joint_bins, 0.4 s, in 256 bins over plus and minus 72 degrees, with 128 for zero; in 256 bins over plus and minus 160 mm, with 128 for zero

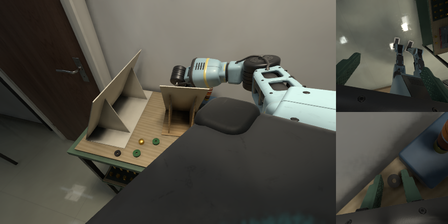R joints 89 68 -93 84 -125 83 116, 464 -601 49, -1 -53 -85, -100 3 -1, 33. L joints 151 59 -91 131 -47 102 -103, 260 240 388, 0 0 -100, 0 -100 0, 110. Torso joints 483. Base. Head -46 46. Camera 115 -58 556, 49 -50 -71, -72 -70 0

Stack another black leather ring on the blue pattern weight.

125 126 127 126 127 125 130 77 128 128 128 128 128 128 128 255 128 128 128 128 128 128
